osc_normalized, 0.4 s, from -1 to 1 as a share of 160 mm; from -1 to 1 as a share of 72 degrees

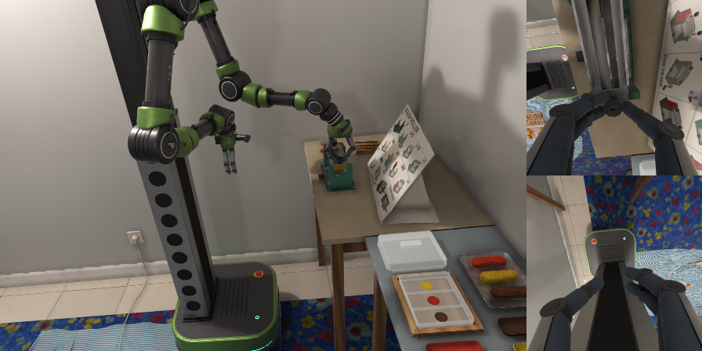R 146 -16 962, -1 -4 -100, 0 -100 4, 28, tips 0 -23 146, 12 22 147, -12 22 147. L 557 18 941, 0 0 -100, 98 -22 0, 18, tips 0 18 145, 12 -15 147, -12 -19 147. Base. Camera 362 -1308 1659, -7 86 -50, 99 1 -12

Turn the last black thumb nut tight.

[-0.002, 0.001, 0.000, 0.000, 0.000, 0.000, 0.54, 0.000, 0.000, 0.000, 0.000, 0.000, 0.000, 0.000, 0.000, 0.000, -0.009, 0.004, 0.047, -0.003, 0.004, 0.453, 0.53, 0.000, 0.038, -0.001, 0.000, -0.057, 0.002, 0.000, -0.043, 0.001, 0.000, 0.000, 0.000]
